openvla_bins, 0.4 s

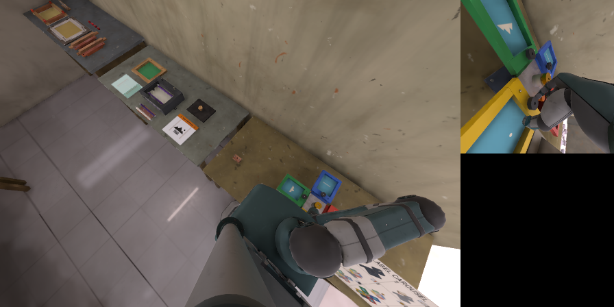R 464 378 889, 28 65 71, 69 -65 32, 29, tips 16 17 124, 15 79 125, 7 43 70. Base. Camera 1913, 0 -36 -93

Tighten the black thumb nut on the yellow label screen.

127 129 127 122 129 119 78 128 128 128 128 124 128 128 128 129 128 128 128
